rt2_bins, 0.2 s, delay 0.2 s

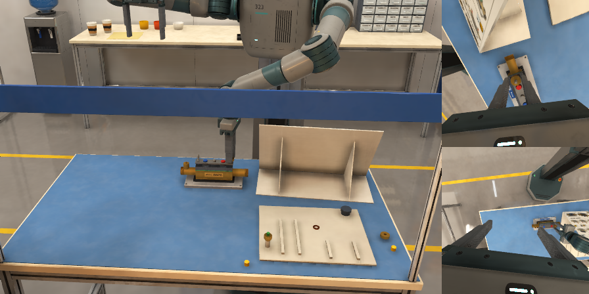R 384 -436 519, 0 0 -100, 0 100 0, 128. L 482 -68 106, 0 0 -100, 100 5 0, 34. Base. Camera 1882 363 889, -85 -28 -45, -32 95 0

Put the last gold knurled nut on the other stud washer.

0 128 128 128 128 128 128 0 138 129 143 128 128 144 186 128 128 128
